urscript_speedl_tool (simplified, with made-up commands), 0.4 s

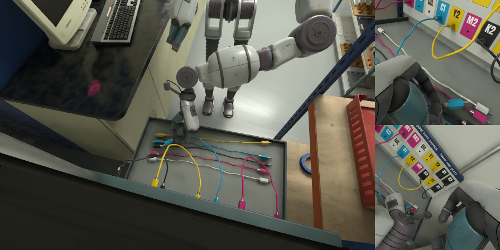R -61 405 514, -31 95 0, -25 -8 -97, 17, tips 24 32 134, 25 84 135, 9 54 93. L -101 701 307, -57 74 -36, -65 -14 75, 0, tips 25 -50 134, 28 -66 136, 9 -56 78. Base. Camera 1539, -7 88 46, 100 7 0

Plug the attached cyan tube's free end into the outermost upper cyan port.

right: speedl(in_tool([0.000, 0.000, 0.000, 0.00, 0.00, 0.00]), a=5)
right: rq_move(219)
right: set_thumb([0.000, 0.000, 0.000])
right: set_index([0.000, 0.000, 0.000])
right: set_middle([0.000, 0.000, 0.000])
left: speedl(in_tool([-0.001, 0.001, -0.003, 0.00, 0.00, 0.00]), a=5)
left: rq_move(255)
left: set_thumb([-0.003, 0.011, 0.010])
left: set_index([-0.003, -0.010, 0.010])
left: set_middle([0.000, 0.000, 0.000])
set_base([0.000, 0.000, 0.000])
